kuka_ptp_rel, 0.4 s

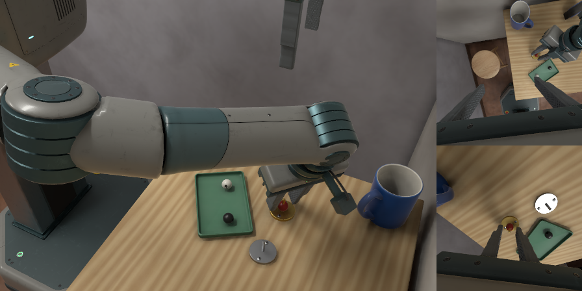R joints 92 20 -105 64 -62 78 -96, 695 -92 31, -22 25 -94, -71 -70 -2, 34. L joints 111 18 -93 81 109 -96 63, 647 60 271, 0 0 -100, 0 -100 0, 128. Torso joints 626. Camera 811 -605 668, -31 65 -70, 90 43 0

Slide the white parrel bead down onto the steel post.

R: PTP_REL {A1 1.65, A2 6.57, A3 2.11, A4 7.26, A5 7.17, A6 -2.85, A7 7.16}
L: PTP_REL {A1 0.12, A2 -0.10, A3 0.04, A4 -0.23, A5 0.10, A6 -0.16, A7 -0.10}
SET_torso({t1 -1.9})
